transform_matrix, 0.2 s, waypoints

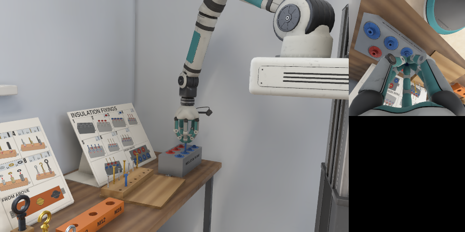R 468 -315 140, 0 0 -100, 39 92 0, 9, tips 0 -12 146, 12 -4 145, 8 10 146, -7 10 146, -12 -4 146. Base. Camera 99 858 432, 34 -93 -15, -94 -35 3
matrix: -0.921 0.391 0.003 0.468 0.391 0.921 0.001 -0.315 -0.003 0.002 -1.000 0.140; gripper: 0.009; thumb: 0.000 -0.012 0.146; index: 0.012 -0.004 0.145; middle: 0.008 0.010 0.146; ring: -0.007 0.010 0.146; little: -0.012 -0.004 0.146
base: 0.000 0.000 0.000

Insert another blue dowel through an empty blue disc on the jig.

matrix: -0.921 0.391 0.005 0.469 0.391 0.921 0.000 -0.314 -0.004 0.001 -1.000 0.119; gripper: 0.000; thumb: 0.000 -0.003 0.141; index: 0.005 -0.001 0.141; middle: 0.000 0.001 0.139; ring: -0.002 0.001 0.140; little: -0.003 -0.002 0.141
